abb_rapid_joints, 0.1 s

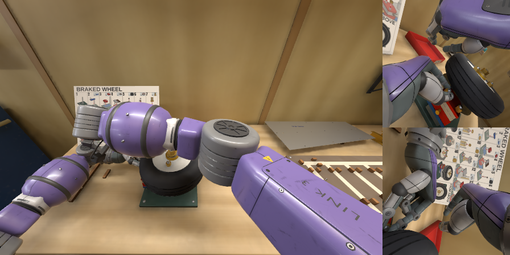R joints 114 -19 -86 62 30 -93 16, 582 161 963, 40 -66 -64, 75 63 -18, 8, tips 15 31 124, 15 63 125, 7 43 74, -10 41 66. L joints 66 42 -32 69 132 -82 -5, 494 155 906, -59 -79 -17, -80 59 3, 1, tips 16 -35 124, 18 -57 125, 6 -45 63, -10 -43 56. Torso joints 374. Base. Head 0 34. Camera 191 0 1272, 83 0 -56, 0 -100 0
T_ROB_R: MoveAbsJ [114.2,-19.3,-85.7,62.0,30.1,-93.0,16.2], vmax, fine, tool0;
T_ROB_R: g_MoveTo 7.6;
T_ROB_R: Set_thumb [14.7,30.5,124.3];
T_ROB_R: Set_index [15.4,62.8,125.5];
T_ROB_R: Set_middle [6.7,43.3,74.2];
T_ROB_R: Set_ring [-10.2,40.5,66.0];
T_ROB_L: MoveAbsJ [66.2,41.8,-32.2,68.8,131.7,-81.5,-4.9], vmax, fine, tool0;
T_ROB_L: g_MoveTo 0.6;
T_ROB_L: Set_thumb [16.3,-35.3,124.2];
T_ROB_L: Set_index [17.5,-57.2,125.4];
T_ROB_L: Set_middle [6.4,-44.7,63.2];
T_ROB_L: Set_ring [-9.9,-43.1,56.1];
Set_torso [374.5];
Set_base [0.0,0.0,0.0];
Set_head [0.1,34.4];

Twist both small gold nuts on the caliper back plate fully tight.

T_ROB_R: g_MoveTo 7.7;
T_ROB_R: Set_thumb [14.9,30.7,124.4];
T_ROB_R: Set_index [15.3,62.6,125.5];
T_ROB_R: Set_middle [6.6,43.4,74.0];
T_ROB_R: Set_ring [-10.2,40.7,65.5];
T_ROB_L: MoveAbsJ [70.8,38.7,-34.3,62.1,130.8,-88.8,-7.0], vmax, fine, tool0;
T_ROB_L: g_MoveTo 0.0;
T_ROB_L: Set_thumb [19.2,-63.2,112.3];
T_ROB_L: Set_index [21.1,-30.8,112.5];
T_ROB_L: Set_middle [6.4,-44.7,63.1];
T_ROB_L: Set_ring [-9.9,-43.2,56.2];
Set_base [-0.2,0.1,0.0];
